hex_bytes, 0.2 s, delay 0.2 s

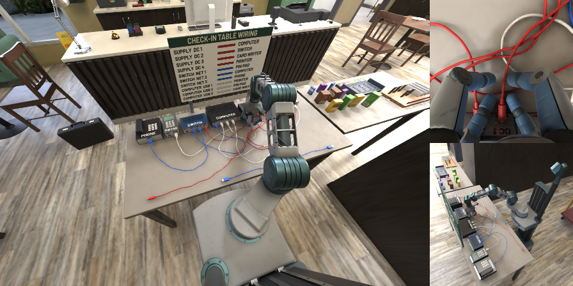R 240 690 675, 4 99 -13, -89 9 45, 31, tips 0 -25 158, 26 0 158, 0 25 158, -25 0 157. Base. Head -17 54. Camera 720, 0 81 59, 100 0 0

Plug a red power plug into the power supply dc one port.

80080080080680D802D6A8008008008008008008007B280D851800803800800800800800
